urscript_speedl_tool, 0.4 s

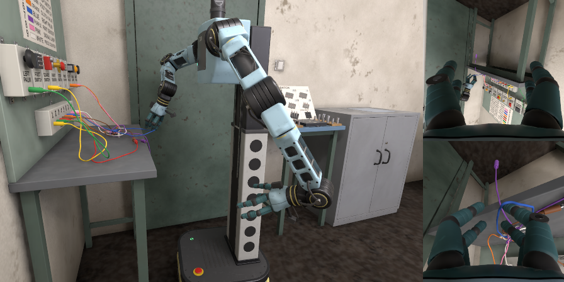R -307 234 1239, -43 90 8, -18 0 -98, 27, tips 19 -22 131, 19 22 131, -19 21 131, -19 -21 131. L 140 378 732, -76 39 52, -52 12 -85, 112, tips 19 66 131, 19 -66 131, -19 -66 131, -19 66 131. Base. Camera 1101, 1 24 97, 100 -2 0

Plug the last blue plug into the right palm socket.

speedl(in_tool([-0.023, 0.010, -0.020, 0.05, 0.14, 0.12]), a=5) # right
rq_move(195) # right
set_thumb([0.000, 0.000, 0.000]) # right
set_index([0.000, 0.000, 0.000]) # right
set_middle([0.000, 0.000, 0.000]) # right
set_ring([0.000, 0.000, 0.000]) # right
speedl(in_tool([0.000, 0.000, 0.000, 0.00, 0.00, 0.00]), a=5) # left
rq_move(0) # left
set_thumb([0.000, 0.000, 0.000]) # left
set_index([0.000, 0.000, 0.000]) # left
set_middle([0.000, 0.000, 0.000]) # left
set_ring([0.000, 0.000, 0.000]) # left
set_base([0.000, 0.000, 0.000])
